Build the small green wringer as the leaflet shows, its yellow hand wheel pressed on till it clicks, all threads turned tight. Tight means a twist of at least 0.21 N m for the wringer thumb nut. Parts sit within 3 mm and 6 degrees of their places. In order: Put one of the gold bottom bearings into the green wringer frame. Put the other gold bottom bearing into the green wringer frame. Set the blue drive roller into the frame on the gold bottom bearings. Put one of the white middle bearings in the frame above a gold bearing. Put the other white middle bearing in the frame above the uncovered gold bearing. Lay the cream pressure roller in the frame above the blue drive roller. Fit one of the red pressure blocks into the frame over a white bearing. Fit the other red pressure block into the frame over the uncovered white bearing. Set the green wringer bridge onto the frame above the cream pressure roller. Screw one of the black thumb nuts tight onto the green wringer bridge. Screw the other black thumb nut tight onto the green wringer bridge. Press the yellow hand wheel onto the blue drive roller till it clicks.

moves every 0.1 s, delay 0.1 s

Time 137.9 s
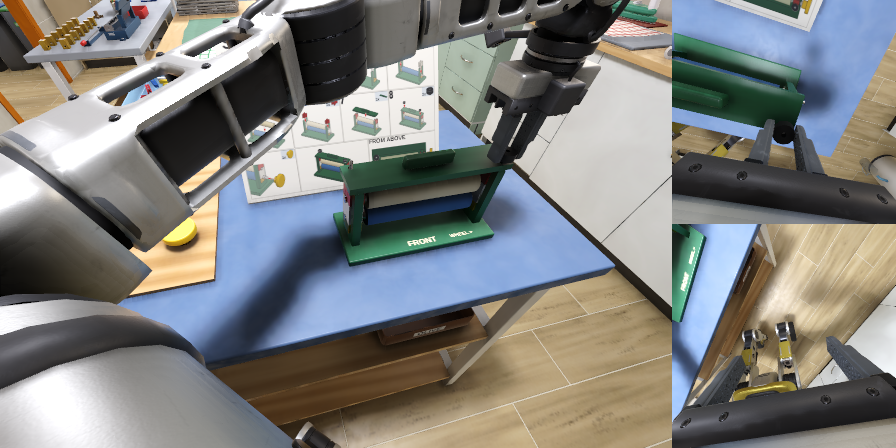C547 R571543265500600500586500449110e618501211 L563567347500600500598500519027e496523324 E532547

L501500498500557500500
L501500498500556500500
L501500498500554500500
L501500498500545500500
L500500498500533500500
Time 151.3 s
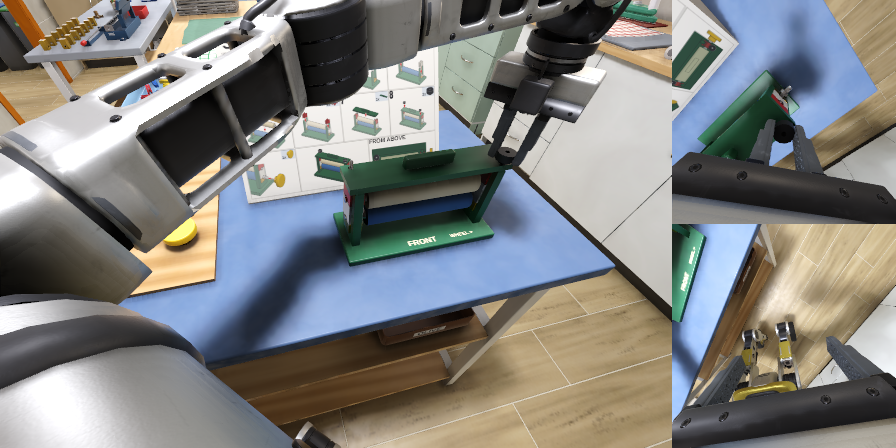C547 R571543265500600500586500449110e618501211 L564567346500600500576500435025e496523324 E532547

L501500499500501500510
hold
hold
hold
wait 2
L499487500501500499500
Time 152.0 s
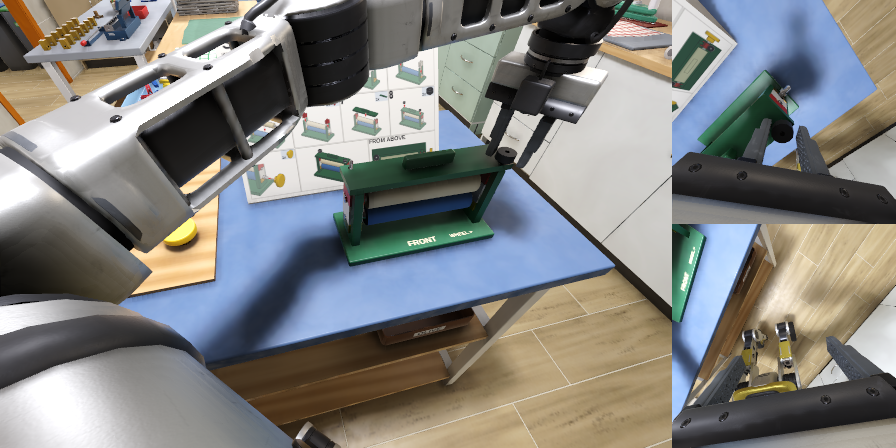C547 R571543265500600500586500449110e618501211 L564567346500600500576500435035e496523323 E532547

L496473500502499499500
L485461499504498497500
L473456497506497495500
L461455495508496493500
L454457493508496493500
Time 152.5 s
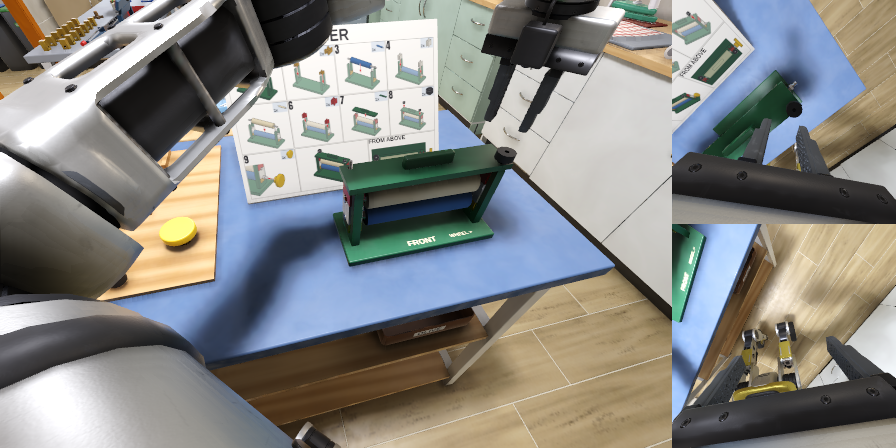C547 R571543265500600500586500449110e618501211 L556550345506600507578500437035e487516327 E532547

L450459493508495494500e442479510
L449461492507495494500e442477504
L447464492507496494500e443482500
L446465492508496495500e443481493
L446467492508496495500e444484489
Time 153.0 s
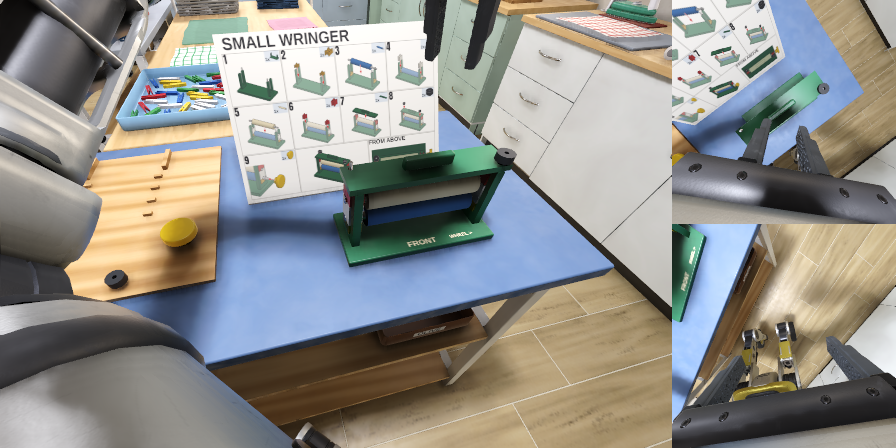C547 R571544265500600500586500449110e618501211 L529530341517596524582500443035e456505331 E532547

L448470492507496495500e449491488
L456478494506496496500
L468486496505497497500
L483493498
hold
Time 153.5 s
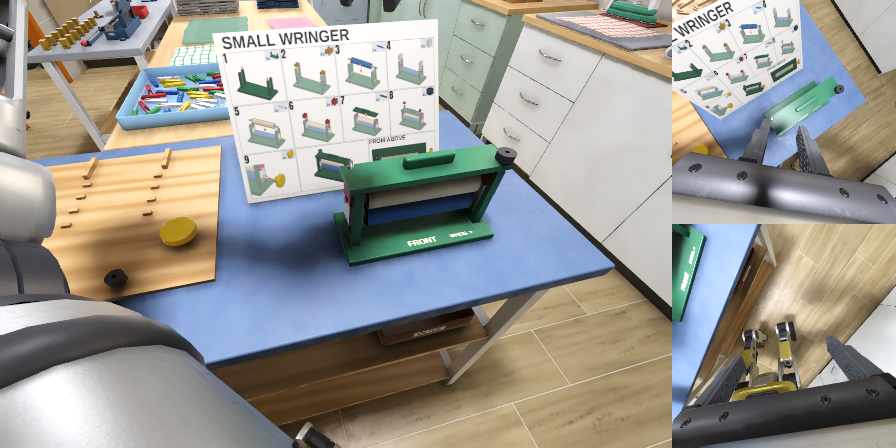C547 R571543265500600500586500449110e618501211 L507518337522590537586499449035e433502325 E532547

L500500500
hold
hold
B500500504
B500500512
B500500521
